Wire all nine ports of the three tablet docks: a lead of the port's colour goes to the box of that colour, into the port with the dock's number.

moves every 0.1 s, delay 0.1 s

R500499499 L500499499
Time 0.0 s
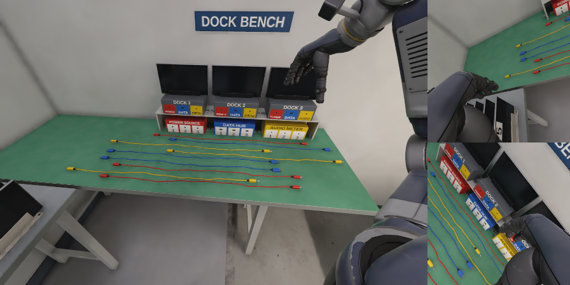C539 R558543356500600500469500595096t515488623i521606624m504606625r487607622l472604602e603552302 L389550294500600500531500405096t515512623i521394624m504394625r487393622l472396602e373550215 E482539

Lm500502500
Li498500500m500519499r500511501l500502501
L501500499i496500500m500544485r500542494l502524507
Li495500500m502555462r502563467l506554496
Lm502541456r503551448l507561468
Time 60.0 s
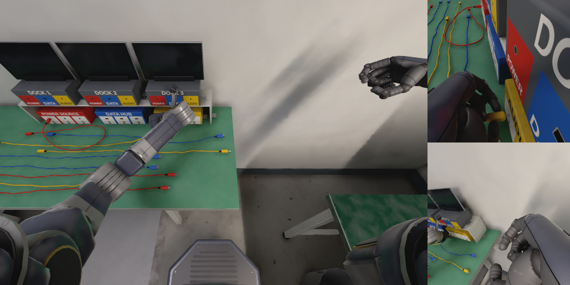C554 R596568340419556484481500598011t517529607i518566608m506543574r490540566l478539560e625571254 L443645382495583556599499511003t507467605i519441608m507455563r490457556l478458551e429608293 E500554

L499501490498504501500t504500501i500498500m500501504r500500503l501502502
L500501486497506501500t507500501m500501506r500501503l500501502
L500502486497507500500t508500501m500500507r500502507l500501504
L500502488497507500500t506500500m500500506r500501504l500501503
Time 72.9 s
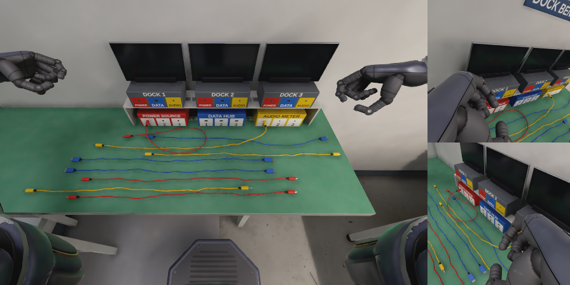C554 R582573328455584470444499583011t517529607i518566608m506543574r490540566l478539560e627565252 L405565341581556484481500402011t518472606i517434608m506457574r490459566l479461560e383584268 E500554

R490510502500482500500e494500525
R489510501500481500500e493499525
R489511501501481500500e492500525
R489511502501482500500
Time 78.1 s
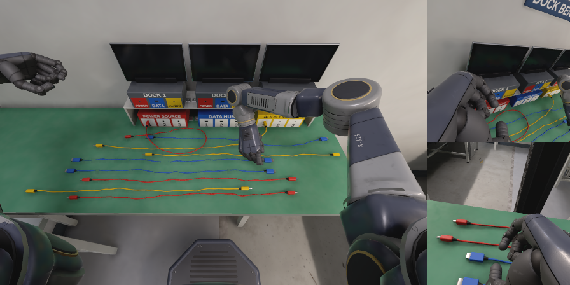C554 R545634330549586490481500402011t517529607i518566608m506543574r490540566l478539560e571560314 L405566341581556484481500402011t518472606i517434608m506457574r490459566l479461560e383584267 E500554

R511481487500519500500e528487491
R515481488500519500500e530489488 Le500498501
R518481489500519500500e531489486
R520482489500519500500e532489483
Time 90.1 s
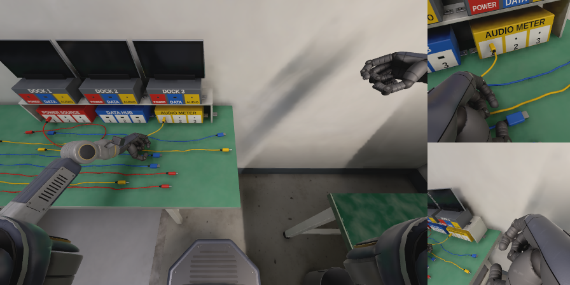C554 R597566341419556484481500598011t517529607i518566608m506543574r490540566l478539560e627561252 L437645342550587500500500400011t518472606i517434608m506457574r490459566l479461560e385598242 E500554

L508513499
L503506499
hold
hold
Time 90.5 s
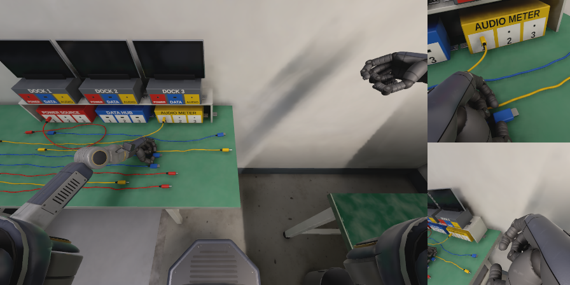C554 R596566341419556484481500598011t517529607i518566608m506543574r490540566l478539560e627561252 L441651342550587500500500400011t518471606i517434608m506457574r490459566l479461560e387601242 E500554

Lt499496501i500504500
Li500505500
Lt499496500
Lt499498500i500505500
Lt500503500i501505500
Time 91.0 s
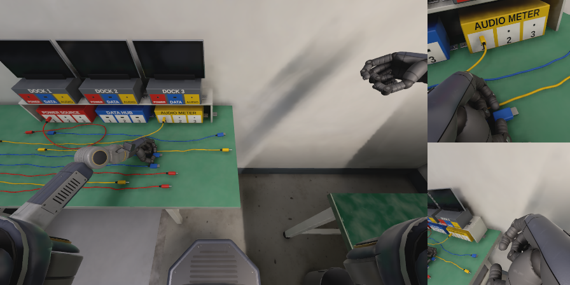C554 R596566341419556484481500598011t517529607i518566608m506543574r490540566l478539560e627561252 L441651342550587500500500400005t518467606i518438608m506457574r490459566l479461560e387601242 E500554

Li500501500
Lt500500499i501501498m500500498r500500498l500500498
L500500498t500499499m500500497r500500497l500500497
Lt499497499i500503499
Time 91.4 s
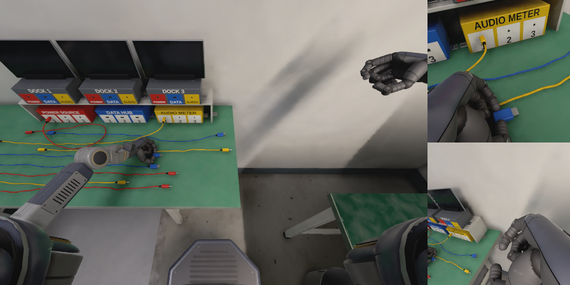C554 R597566341419556484481500598011t517529607i518566608m506543574r490540566l478539560e627561252 L441651342550587500500500400006t518469606i518440608m506457573r490459566l479461559e387601242 E500554

L500499497t500498500m500500497r500500497l500499498
Ll500499498
Lr500499498
Lm500500499
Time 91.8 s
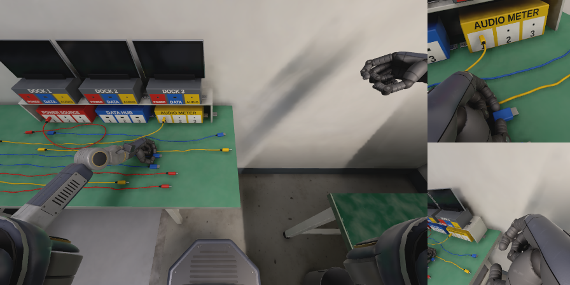C554 R596566341419556484481500598011t517529607i518566608m506543574r490540566l478539560e627561252 L441651341550587500500500400005t518468606i518440608m506457570r490460562l479460556e387601241 E500554

hold
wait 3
L500501498
hold
hold
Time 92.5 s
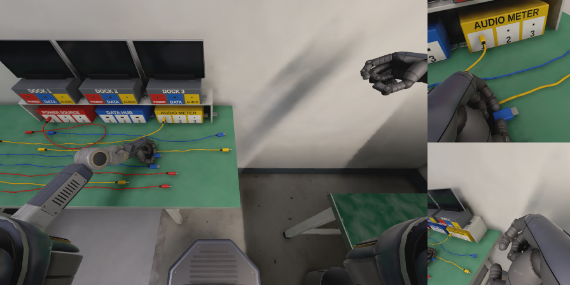C554 R596566341419556484481500598011t517529607i518566608m506543574r490540566l478539560e627561252 L441651341550587500500500400004t518468606i518440608m506457569r490459561l478460555e387601241 E500554

Li501502499
Lt500499500i500501500
Lt500501500i500499500
Lt500503500i499498500
Li500497500
hold
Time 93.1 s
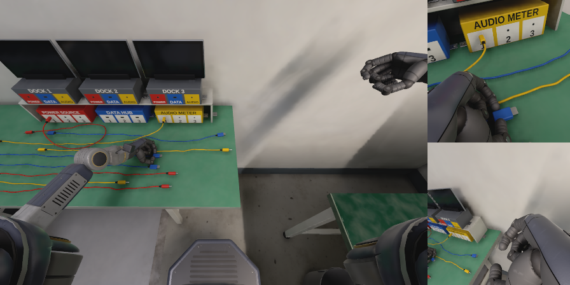C554 R596566341419556484481500598011t517529607i518566608m506543574r490540566l478539560e627561252 L441651341550587500500500400005t518468606i518439608m506457569r490459561l478460555e387601241 E500554

L500501499t500503501i500499500
hold
L500502499
L500503499t499503501
L500504498
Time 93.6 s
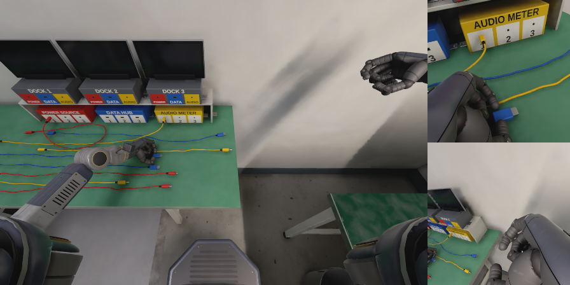C554 R596566341419556484481500598011t517529607i518566608m506543574r490540566l478539560e627561252 L441651341550587500500500400008t519470606i518437608m506457569r490459561l478460555e387601242 E500554

hold
hold
L500501499
Lt499497500i500504500m500500506r500501505l500501504
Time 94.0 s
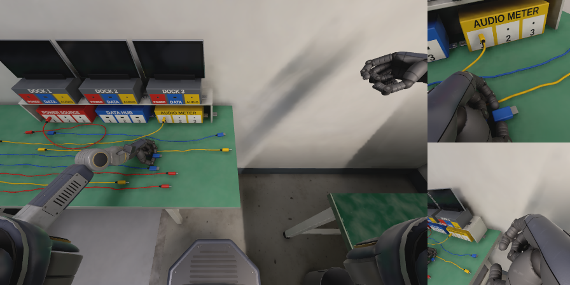C554 R596566341419556484481500598011t517529607i518566608m506543574r490540566l478539560e627561252 L441652341550587500500501400010t518472607i518436608m506457569r490459561l478460555e388602241 E500554

Lt499495500i500505500
hold
Lt500496500i501506500
Lt500501499i500502499
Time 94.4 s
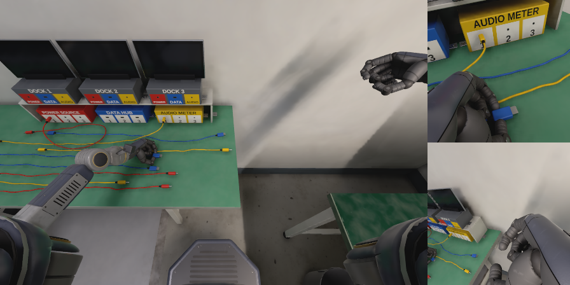C554 R596566341419556484481500598011t517529607i518566608m506543574r490540566l478539560e627561252 L441652341550587500500501400006t517468607i518438609m506457574r490460566l478461559e388602241 E500554

Lt500498498i501505497m500500499r500500499l501500499
Lt501493496i502509495m500500497r500500497l501500497
Lt501491496i502510495
Lm500500497r500500497
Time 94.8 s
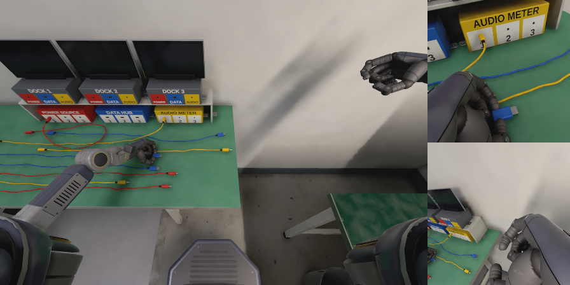C554 R596566341419556484481500598011t517529607i518566608m506543574r490540566l478539560e627561252 L441652341550587500500501400004t518468606i519440608m506457572r490460564l479461557e388602241 E500554

Li501510495m500500497r500500497l501499498
Lt501492496m500500497l501499498
Lm500500497r500500497l500499498
Lm500500497r500500497l500500498
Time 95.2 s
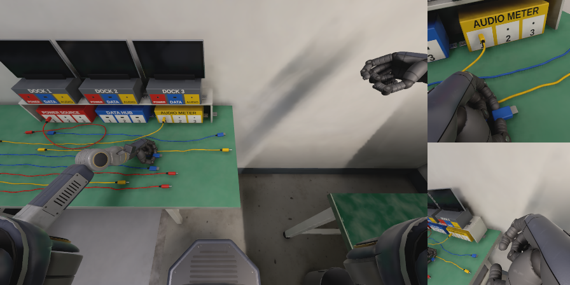C554 R596566341419556484481500598011t517529607i518566608m506543574r490540566l478539560e627561252 L441652341550587500500501400004t518467606i518439608m506457569r490460561l479460555e388602241 E500554

L499499498
L499490499t500491496m500500497r500499498l500499498
L498479500500498500500
L491472503500493500500t500494498i502508497m500499498r499499498
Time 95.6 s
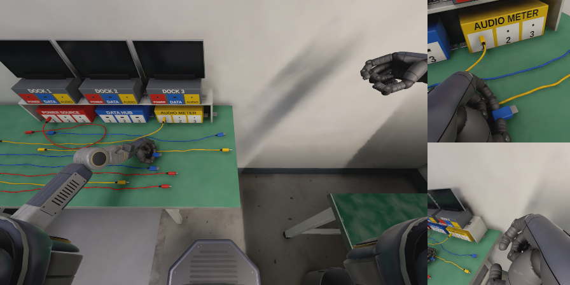C554 R596566341419556484481500598011t517529607i518566608m506543574r490540566l478539560e627561252 L441650341550587500500500400004t518467606i518440608m506457566r491460558l479460553e387601241 E500554

L484470506500489500500t500497499i501506498m500499498r499499498l500499499e494490498
L479473508500485500500m500499499e496493497
L476478509500483500500r500498499e499499497
L477484509501482500500r500499500e502504498
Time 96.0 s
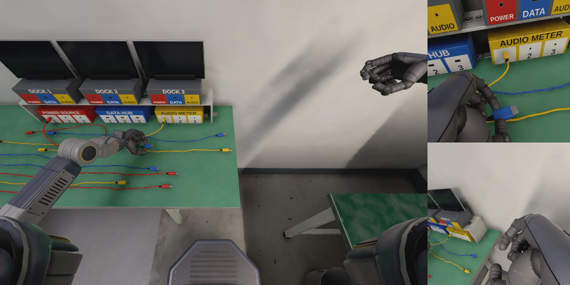C554 R597566341419556484481500598011t517529607i518566608m506543574r490540566l478539560e627561252 L434638344549587509519500402005t518468606i518440608m506456563r490458556l478458551e385598240 E500554

L478488509501482500500
L479493508500482500500
L479496508500481500500
L480500507500481500500
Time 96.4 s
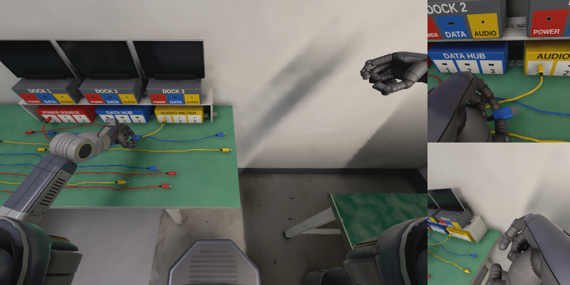C554 R596566341419556484481500598011t517529607i518566608m506543574r490540566l478539560e627561252 L425633348545587521541501409005t518468606i518440608m506456563r490458556l478458551e387601239 E500554

L481502507501482501500
L481503508501482501500t500496498e510512507
L481504508500482500500e509510509
L481503507500482500500e510510511
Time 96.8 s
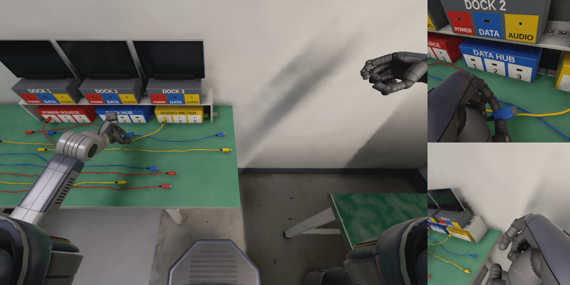C554 R596566341419556484481500598011t517529607i518566608m506543574r490540566l478539560e627561252 L416634353537587533565501424005t518468606i518440608m506456563r490458556l478458551e392606241 E500554

L482503507500482501500e510509512
L482503508500482501500e509508514
L482503508501482500500e508506516
L481503508501481500500e506505517
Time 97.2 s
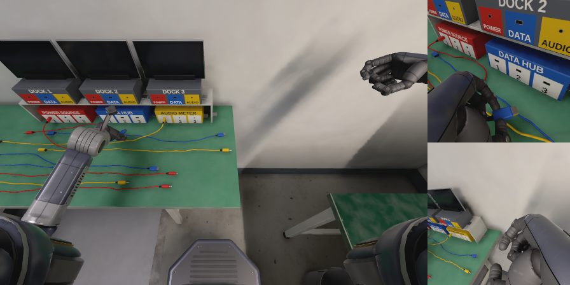C554 R596566341419556484481500598011t517529607i518566608m506543574r490540566l478539560e627561252 L407636357525587543585502448005t518468606i518440608m506456563r490458556l478458551e396611246 E500554

L481503508500482501500e506502519
L484504511500483501500e505500522
L488506514500484500500e505498526
L492507517500485500500e505497529
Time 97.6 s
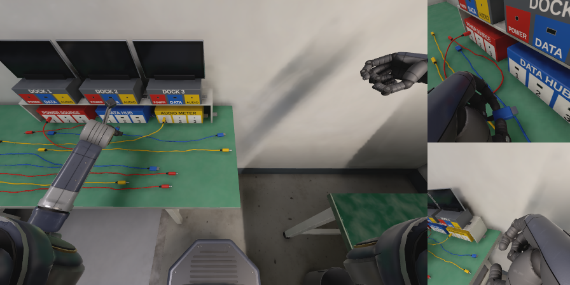C554 R597566341419556484481500598011t517529607i518566608m506543574r490540566l478539560e627561252 L399638362512587548596502472005t518468606i518440608m506456563r490458556l478458551e398612254 E500554

L496508519500487501500e506495530
L498508521501488501500e507494531
L500508521501489500500e509493530
L501507519500491500500
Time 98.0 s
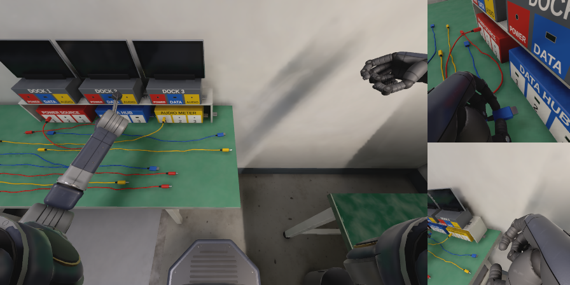C554 R596566341419556484481500598011t517529607i518566608m506543574r490540566l478539560e627561252 L397641371502587550600503492005t518468606i518440608m506456563r490458556l478458551e401610267 E500554

L501506515500493500500
L500503508
hold
hold
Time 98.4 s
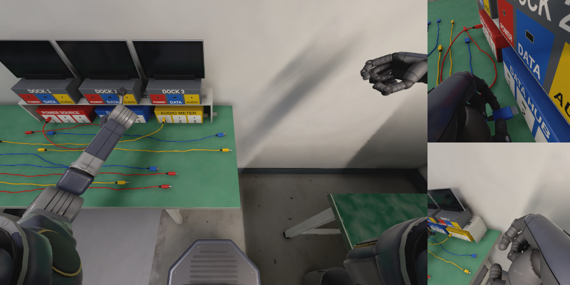C554 R596566341419556484481500598011t517529607i518566608m506543574r490540566l478539560e627561251 L397644377498587550600502500005t518468606i518440608m506456563r490458556l478458551e404607275 E500554

hold
L499500502500499500500
L498501506500497500500
L498500507
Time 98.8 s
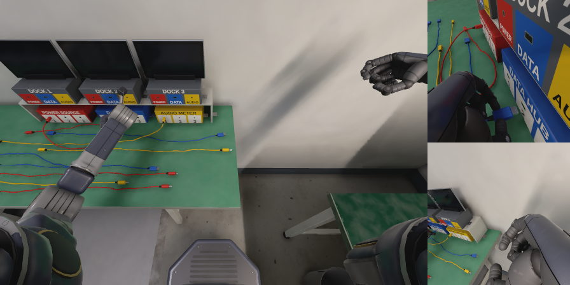C554 R597566341419556484481500598011t517529607i518566608m506543574r490540566l478539560e627561252 L397644378497587550600502501005t518468606i518440608m506456563r490458556l478458551e404607276 E500554

L499499506
L499499504500500500500
L499500503
hold
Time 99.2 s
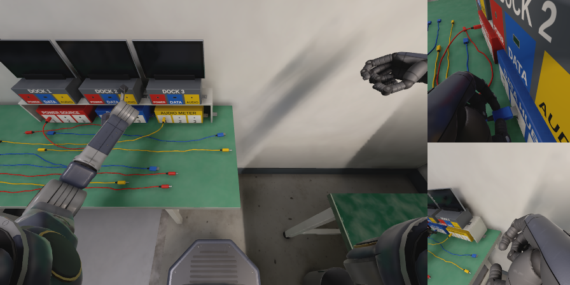C554 R596566341419556484481500598011t517529607i518566608m506543574r490540566l478539560e627561251 L396644380497587550600502503005t518468606i518440608m506456563r490458556l478458551e405606279 E500554

L500499501i501506497
Lt500495498i501507497
Lt500494497i501508496
Lt501493497
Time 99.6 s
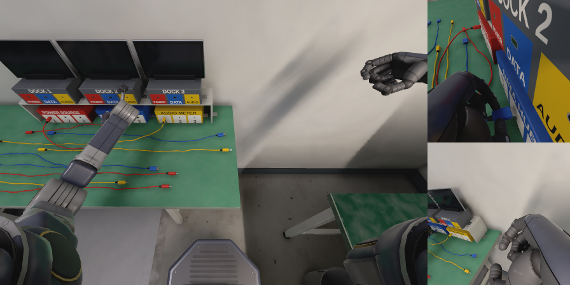C554 R596566341419556484481500598011t517529607i518566608m506543574r490540566l478539560e627561252 L396644381497587550600502503005t517468606i518440608m506456563r490458556l478458551e406605280 E500554

Lt501492496i502509495
Lt501491495i502510494m500499499
Li502511494
Lt502484492i504517490m500500501
Lt503478487i505522485m500500501
L500500501
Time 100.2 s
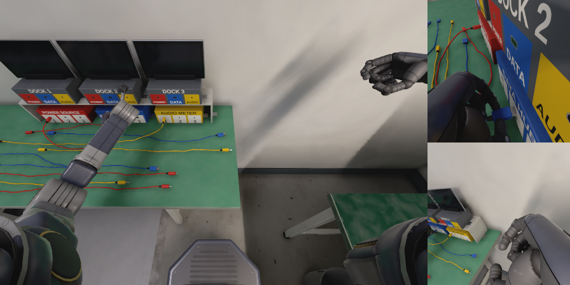C554 R596566341419556484481500598011t517529607i518566608m506543574r490540566l478539560e627561252 L396644381497587550600502503005t517467606i518440608m506455563r490458556l478458551e406605280 E500554

L500500502t503477486m500500499
L500499503
L501499504500500500500
L501499505
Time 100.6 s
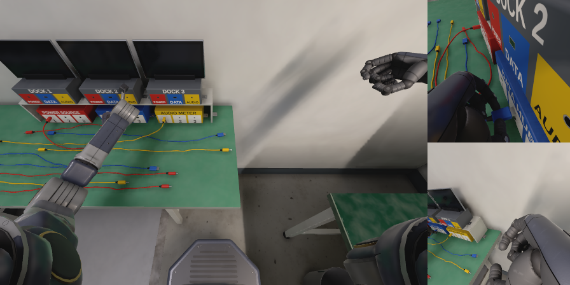C554 R596566341419556484481500598011t517529607i518566608m506543574r490540566l478539560e627561252 L396644382496587549600502503005t516467606i518440609m506455563r490458556l478458551e406605281 E500554

L501499505
L501498504500500498500
L501499503500500497500i505523484r500499499
L501499502500500500500
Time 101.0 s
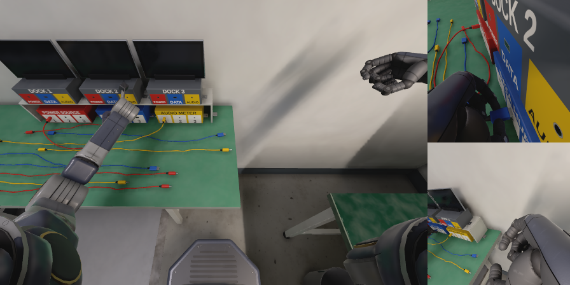C554 R596566341419556484481500598011t517529607i518566608m506543574r490540566l478539560e627561252 L397643383498587549600501504004t515467606i518439609m506455563r490458556l478458551e406604282 E500554

L501499502500501505500
hold
L502500502501501499500
hold
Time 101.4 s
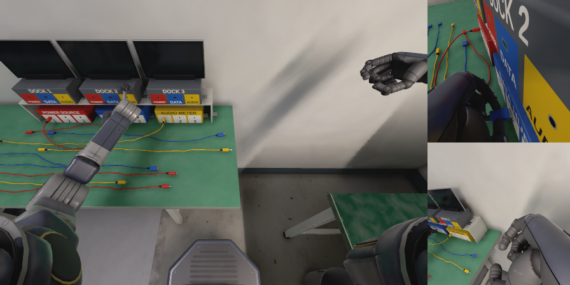C554 R596566341419556484481500598011t517529607i518566608m506543574r490540566l478539560e627561252 L396643383495587549600504503004t515467606i518439609m506455563r490457556l478458551e407604283 E500554

hold
hold
hold
L501499501t505480488i504521485
L500500500t503490496i502511495
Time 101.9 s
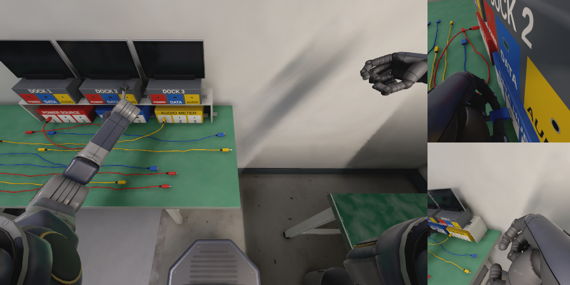C554 R597566341419556484481500598011t517529607i518566608m506543574r490540566l478539560e627561252 L397644383496587549600503503004t515467606i518439609m506455563r490457556l478458551e407605282 E500554

Lt500501500i499500500
L500500499t499502500i499498500
L500500498t499504501i499497500
L499501496i500497500
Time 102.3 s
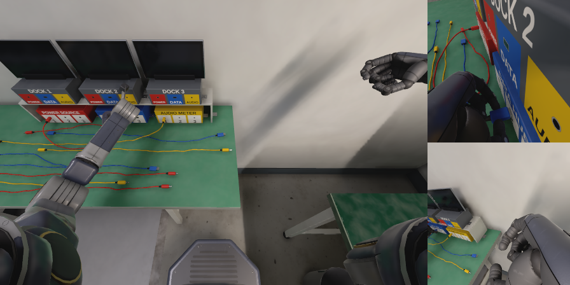C554 R596566341419556484481500598011t517529607i518566608m506543574r490540566l478539560e627561252 L396644383496587550600503503007t515468606i518438609m506455563r490457556l478458551e406605282 E500554

L499502492499501499500t500501500e495500494
L499502489500502498500t501499499i500498499m500501502r500501502l500501501
L499501488500502498500t502499499i500500499m500501506r500502504l501502503
L500501490500502499500t502500500r500503505l501503504
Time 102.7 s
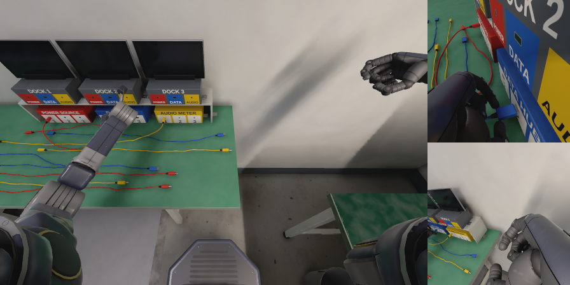C554 R596566341419556484481500598011t517529607i518566608m506543574r490540566l478539560e627561251 L396644379499587550600501501009t515470606i518435609m506456564r490458557l478459552e405606279 E500554

L500501494m500500506r500501506l500501505
Lm500500506l500501504
Lr500500504
Lm500500503l500500502
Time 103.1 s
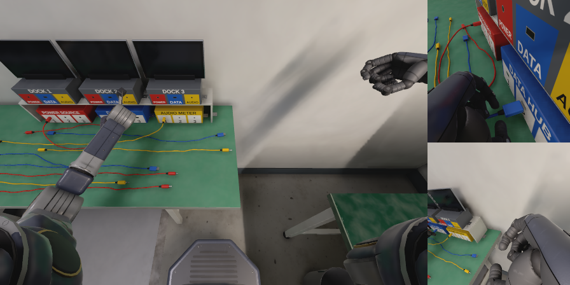C554 R597566341419556484481500598011t517529607i518566608m506543574r490540566l478539560e627561252 L397645377500587549600501499009t517470606i518436608m506456571r490459563l478461557e404607276 E500554

L500499499t501496500i501505500m500500502r500500502l500500502
Lt501495500i501506500m500500501
Lr500500501
L499499499t500498500i500506500
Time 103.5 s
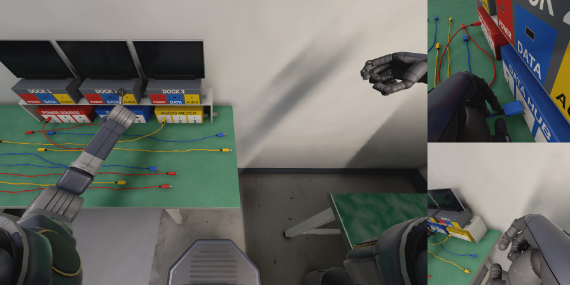C554 R596566341419556484481500598011t517529607i518566608m506543574r490540566l478539560e627561252 L397645377500587549600501499004t517467606i518439608m506457574r490459565l478461559e404607276 E500554

Lt500499500i500506500
Lt500499500i501506500
Lt500498500i500501499
Lt500497500
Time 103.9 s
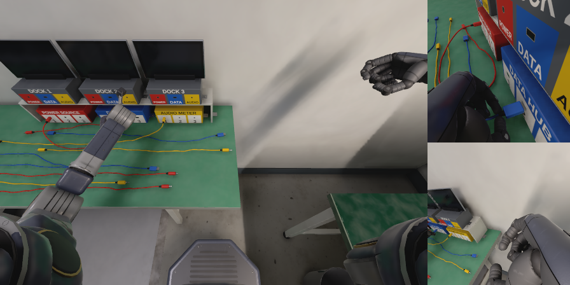C554 R597566341419556484481500598011t517529607i518566608m506543574r490540566l478539560e627561252 L396645377500587549600501500000t518465607i519446609m506457574r490460566l478461559e404607276 E500554

Lt500501500i500502499
Lt500496497i501507497m500500499r500500499l501500499
Lt501493495i502511494m500500497r500500497l501499497
Lt501494496i502508495m500500497
Lt501494497i502508496m500500497r500500497l501500497
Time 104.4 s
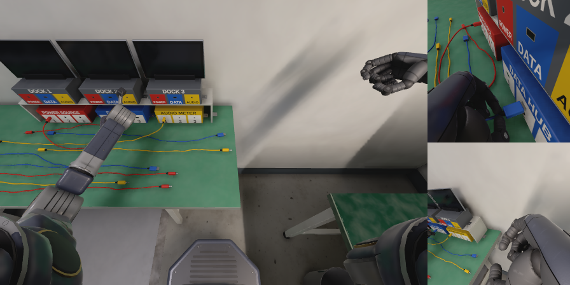C554 R597566341419556484481500598011t517529607i518566608m506543574r490540566l478539560e627561251 L396645377500587549600501499000t518463606i519447608m506457573r490460565l479461558e404607276 E500554

Lm500500497r500500497l501500498
Lt500493497m500500497l500500498
L502499502500500499500t500491496i498509495m500500497r500500497l500500498
L502499503t500489494i498510493m500500497l500500498
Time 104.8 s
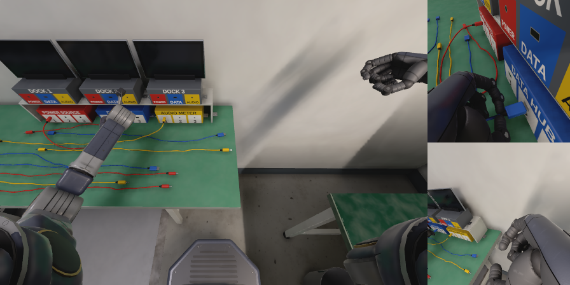C554 R597566341419556484481500598011t517529607i518566608m506543574r490540566l478539560e627561252 L396645377499587549600501500000t519463606i523448608m506456569r490460561l479460555e404607276 E500554

L502499504500499499500t501488493i499512492m500500497r500499497l500499498
L502499505501498499500t502487493i503514491m500500497l500499498
L502499507501497498500t502486492i503515490m500500497r499499498
L502499508500497498500m500499498r499499498l500499499
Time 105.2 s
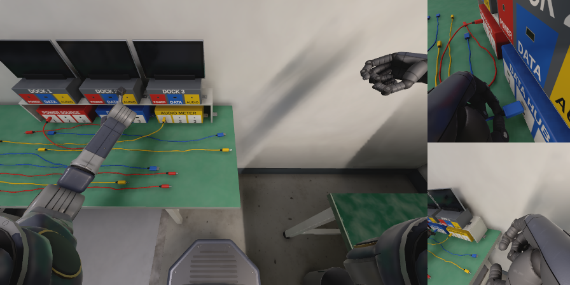C554 R596566341419556484481500598011t517529607i518566608m506543574r490540566l478539560e627561252 L397645378500587549600499502000t517462605i519448607m506456565r490459558l479460553e405607277 E500554

L501499509500498499500i503514491l500499499
L501499509501498499500m500499499r500499499
L502498510501499499500
L502498510500499499500
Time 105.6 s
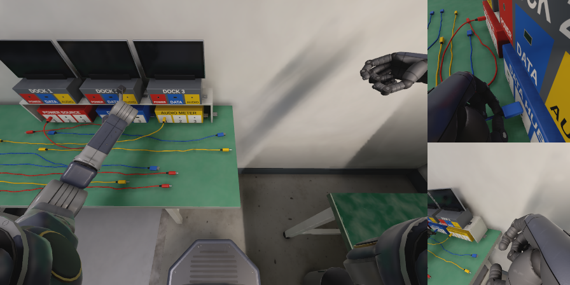C554 R596566341419556484481500598011t517529607i518566608m506543574r490540566l478539560e627561253 L397645379500587549600497506000t516462604i519448607m506456563r490458556l478459551e406606281 E500554

hold
hold
hold
L504497503t504489495i503513492m500500501
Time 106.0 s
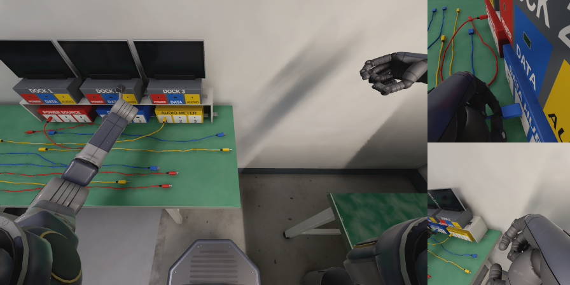C554 R597566342419556484481500598011t517529607i518566608m506543574r490540566l478539560e627561253 L397645380499587549599496509000t515461603i519448607m506455562r490458556l478459551e407606282 E500554

L504497498501502500500t503497500i501503497m500500504r500502502l500501501
L504495493t502507504i499491500m500501508r500502507l501502506
L503491487t502510503i498488500r500502509l501502508
L501483480500502500500t501511503i498488500e491502486
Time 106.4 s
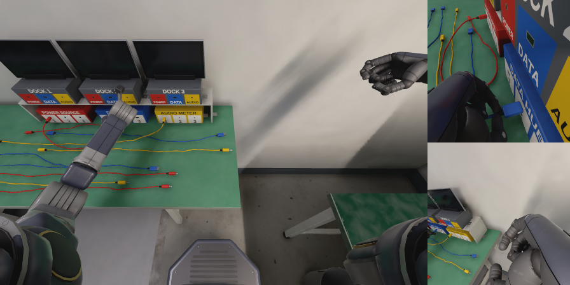C554 R597566341419556484481500598011t517529607i518566608m506543574r490540566l478539560e627561252 L398645378500587550600495508000t516462605i519444608m506456567r490460559l478460553e406607278 E500554

L499477475500505500500t500506500i499493500m500500502r500499503
L498474471500511500500i500498500m500500504r500500501l500500501
L499475470500515500500t500500499i500501500r500500501
L505479473500517501500e489505468
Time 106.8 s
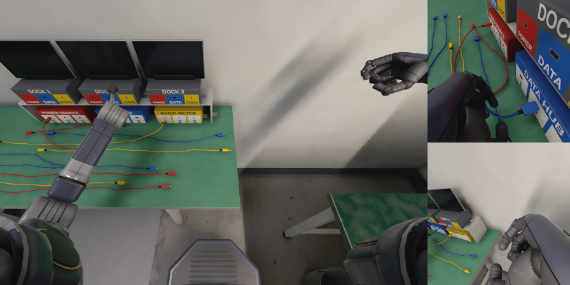C554 R596566341419556484481500598011t517529607i518566608m506543574r490540566l478539560e627561251 L398636368505587550600495499012t517472607i517433608m506456572r490460566l479461559e401609269 E500554

L514484478500518501500e492503473
L525489485500519500500e497503481
L534494491500519500500e501504489
L541499496501518500500e503504496
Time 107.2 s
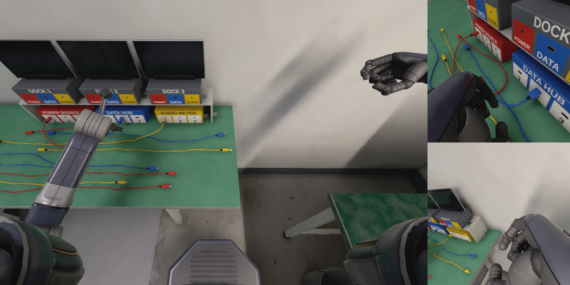C554 R597566341419556484481500598011t517529607i518566608m506543574r490540566l478539560e627561252 L402629359515587548597497476012t517472606i517434608m506456574r490460566l479461559e399611257 E500554

L546502499501518500500e503503501
L548502500500518500500e503501504
L548502500500518500500e503500507
L548502500501518500500e503500508
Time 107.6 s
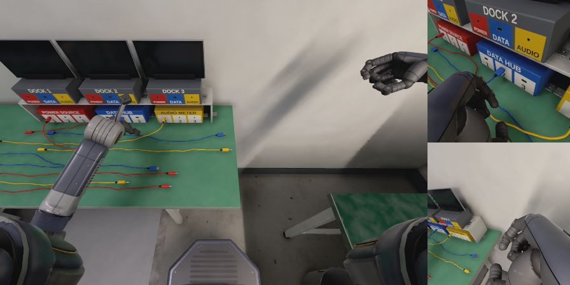C554 R596566341419556484481500598011t517529607i518566608m506543574r490540566l478539560e627561252 L425628358528587541585497447012t517472606i517434608m506456574r490460566l479461559e400613256 E500554

L548502500501518500500e502499510
L547502500501518500500e502498513
L547502500501518500500e503497516
L547502500500518500500e504496518
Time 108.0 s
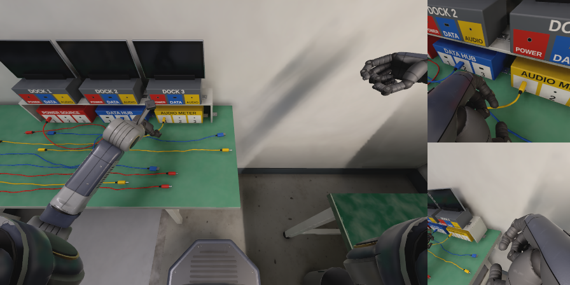C554 R596566341419556484481500598011t517529607i518566608m506543574r490540566l478539560e627561252 L446630358538586533567499426012t517472606i517434608m506456574r490460566l479461559e401612260 E500554

L548502501500518500500e505495520
L549503502501518500500e507495523
L549505503501517500500e509494525
L548509507501515500500e512494528
